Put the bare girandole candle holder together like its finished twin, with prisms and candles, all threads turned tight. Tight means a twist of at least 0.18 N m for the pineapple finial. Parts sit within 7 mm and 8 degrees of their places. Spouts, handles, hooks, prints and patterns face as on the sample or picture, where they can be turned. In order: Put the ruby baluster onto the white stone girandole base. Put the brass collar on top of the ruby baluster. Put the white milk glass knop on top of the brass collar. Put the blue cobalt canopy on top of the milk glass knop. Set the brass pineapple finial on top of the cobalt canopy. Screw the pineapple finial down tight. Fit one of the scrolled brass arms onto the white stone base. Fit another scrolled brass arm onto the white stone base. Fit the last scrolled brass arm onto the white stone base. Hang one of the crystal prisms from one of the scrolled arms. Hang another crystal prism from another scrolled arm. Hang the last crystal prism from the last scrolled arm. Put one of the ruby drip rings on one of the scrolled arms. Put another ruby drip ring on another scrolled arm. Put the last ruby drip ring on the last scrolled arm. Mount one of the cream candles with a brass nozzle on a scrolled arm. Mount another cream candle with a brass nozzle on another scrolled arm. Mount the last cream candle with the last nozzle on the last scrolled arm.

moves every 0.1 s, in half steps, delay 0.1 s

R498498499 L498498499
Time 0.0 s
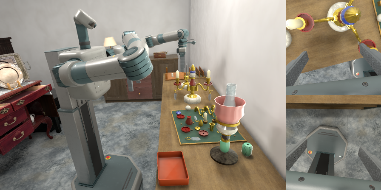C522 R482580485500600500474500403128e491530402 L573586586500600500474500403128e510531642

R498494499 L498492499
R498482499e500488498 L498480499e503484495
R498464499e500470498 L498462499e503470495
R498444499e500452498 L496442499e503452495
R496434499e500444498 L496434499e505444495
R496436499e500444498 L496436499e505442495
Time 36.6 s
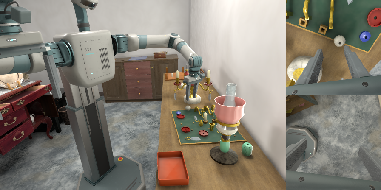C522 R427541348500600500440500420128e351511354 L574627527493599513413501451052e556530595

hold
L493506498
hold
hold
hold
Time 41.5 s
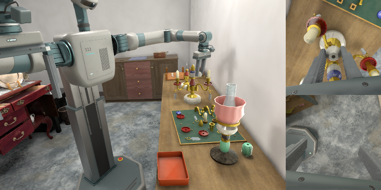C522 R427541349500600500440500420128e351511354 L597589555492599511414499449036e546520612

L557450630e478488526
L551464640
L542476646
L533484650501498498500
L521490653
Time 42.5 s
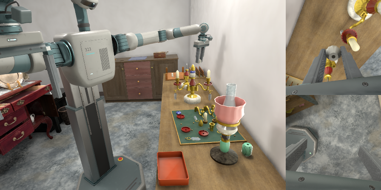C522 R427541349500600500440500420128e351511353 L610579609492599511415500447036e534520626

L461510650
L454510647
L446510641502498500500
Re504498499 L445508629e446520540
L450506607
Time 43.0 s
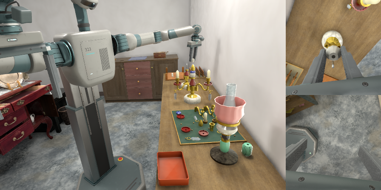C522 R427541349500600500440500420128e351511353 L604581637492599512415500447036e524523635

L460504578
L473502548500500500500
hold
hold
hold
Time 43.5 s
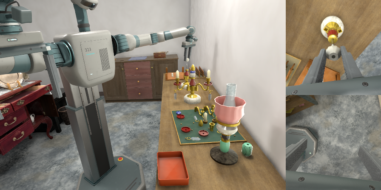C522 R427541349500600500440500420128e351511354 L597582652492599512416500446036e518525639

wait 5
L496496499
hold
hold
hold
hold
L498512499
L500526498
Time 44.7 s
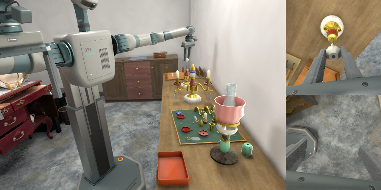C522 R427541349500600500440500420128e351511354 L596582653492599512416500446036e517525640

L500532500
L498530500
L498526500
L498522500
L498514499
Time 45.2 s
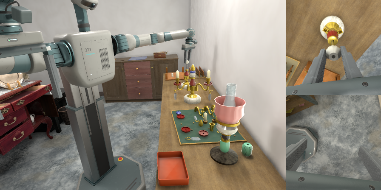C522 R427541349500600500440500420128e351511354 L596587653492599512416500446036e517526640

hold
hold
hold
hold
L498518500
L498538500
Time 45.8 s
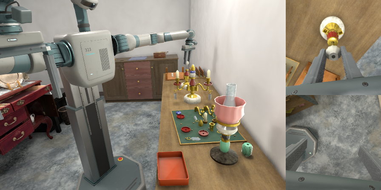C522 R427541349500600500440500420128e351511354 L597590652492599512416500446036e517526640

L498554500
L498558500
L496548501
L496536499
L496520499
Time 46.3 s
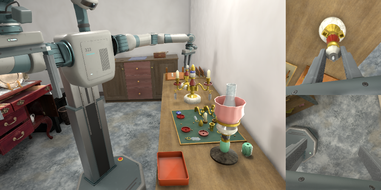C522 R427541349500600500440500420128e351511354 L597600653492599512416500446036e517526640

hold
hold
hold
L498500500500500500513
hold
hold
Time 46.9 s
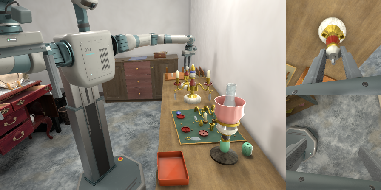C522 R427541349500600500440500420128e351511354 L596601652492599512416500446038e517526640

hold
L498492499
L499470496
L502442491
L502412477
